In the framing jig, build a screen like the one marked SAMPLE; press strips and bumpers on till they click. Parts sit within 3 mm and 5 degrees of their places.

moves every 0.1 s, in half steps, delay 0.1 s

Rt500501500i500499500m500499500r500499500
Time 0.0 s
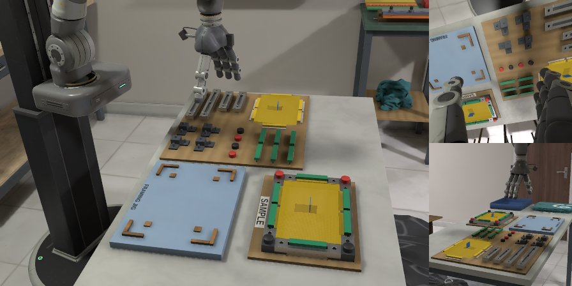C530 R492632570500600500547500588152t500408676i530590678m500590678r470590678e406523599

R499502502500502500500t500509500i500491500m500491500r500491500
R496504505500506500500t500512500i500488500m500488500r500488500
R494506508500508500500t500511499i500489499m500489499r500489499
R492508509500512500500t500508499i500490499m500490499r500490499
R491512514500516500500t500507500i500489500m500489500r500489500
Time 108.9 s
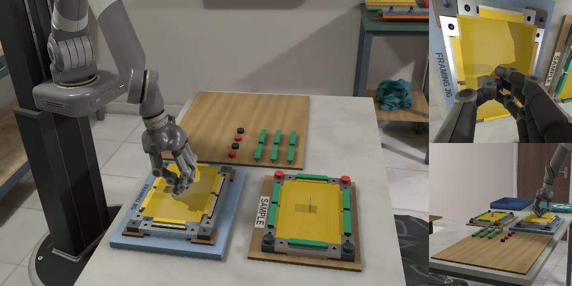C530 R468674508525597495595475480000t500493674i530497674m500512679r470496674e411535566

R500510500
R500508500
R500506500
R500504500
R500504500
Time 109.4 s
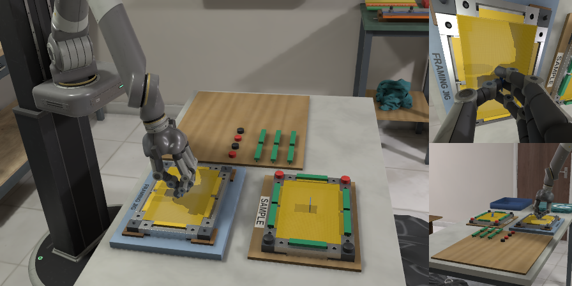C530 R468677508525597495595475480000t500492675i530497674m500511679r470496674e411537564

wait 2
Rt500505498m500488495
R500502500t500499500m500499500
Rt500498500i500502500m500501500r500502500
R500500500t500497500i500503500m500502500r500503500
R500496500t500496500i500505500m500503499r500505500
R500488500t500491500i500512502m500507499r500513502
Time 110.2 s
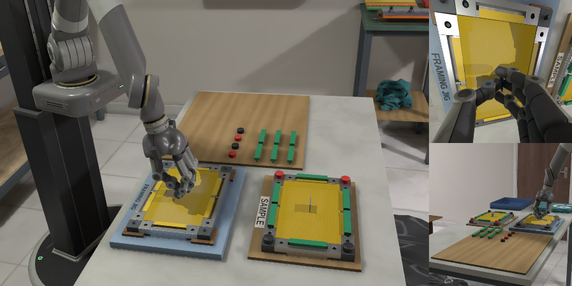C530 R468677508525597495595475480001t500490675i530499674m500514680r470498674e411537564

R500478500t500489501i500517503m500509499r500517503
R500472503t500496501i500511503m500500499r500511503
R508468512t500491500i500514502m500505499r500514502
R518466525t500493500i500510501m500503499r500510501
R530468540502500504500i500508501m500504500
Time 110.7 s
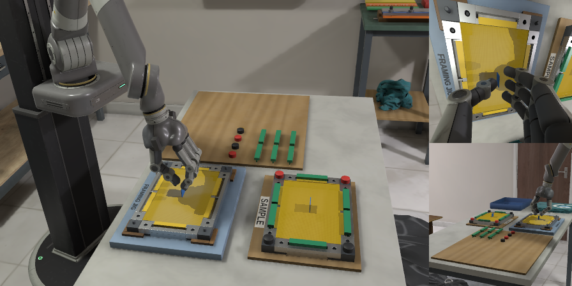C530 R469670510525597495595475480018t500479676i530517677m500520678r470517677e410534568

R541472554501500506500
R552480569501500506500
R561486581502500507500i500501500r500501500
R567490591502500507500e539498550
R572494598501500508500e541500551
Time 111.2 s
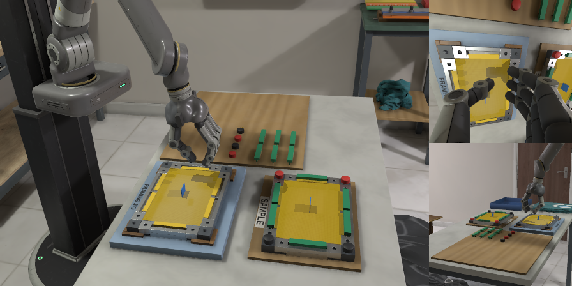C530 R482664528520598496596480479025t500475676i530523678m500523678r470522678e414530579

R577498602501500508500e540506546
R577502602502500507500e541510541
R575506600502500507500
R575508600502500507500
R574516602502500507500
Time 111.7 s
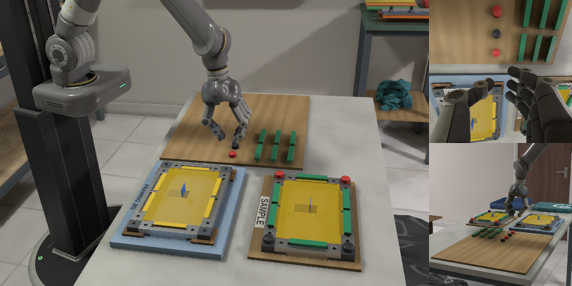C530 R503664556512599497597488479025t500475676i530523678m500523678r470523678e426532592

R575524600501498506500
R571530594502498504500
R563532585502500504500
R553532571
R544532560500500500500
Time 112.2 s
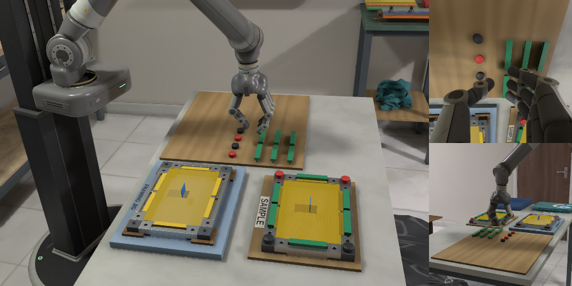C530 R522672582506600498598493479025t500475676i530523678m500523678r470523678e441541602

R531528544
R523524529
R511518514
R502512504
R498506499
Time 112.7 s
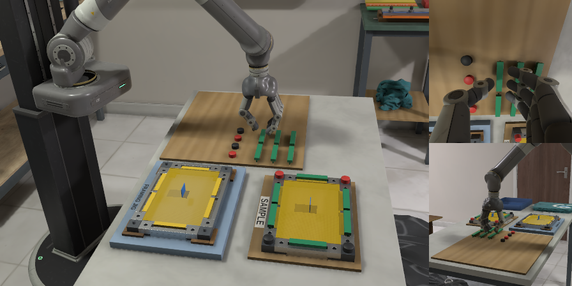C530 R529679591506600498598494479025t500475676i530523678m500523678r470523678e449548607

hold
hold
R498506499502500501500
R498512499
R500516497
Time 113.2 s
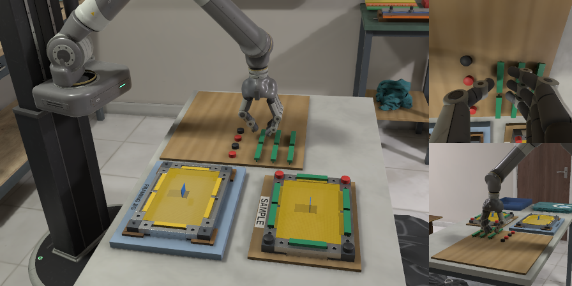C530 R529680591506600499598494479025t500475676i530523678m500523678r470523678e449548606

R501516498
R500518500
R500518500t500504500i500496500m500496500r500497500
R500514500i500495500m500495500r500496500
R500510500t500504500m500495500
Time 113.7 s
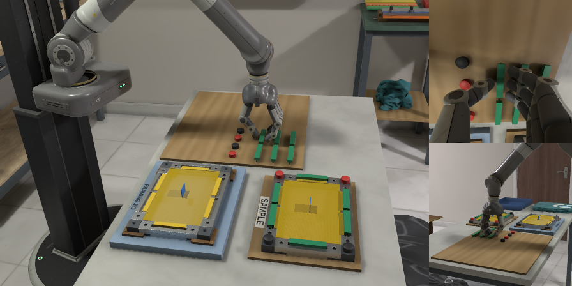C530 R529685591506600499598494479022t500476676i530521678m500522678r470522678e451551606

R498506499t500504500i500495500m500495500r500496500
R498504499t500504500i500495500m500495500r500496500
Rt500504500i500495500m500495500r500496500
Rt500499500i500501500m500500499r500496500
Rt500502499i500498499m500498499r500499500
Rt500507497i500496498m500496498r500498499
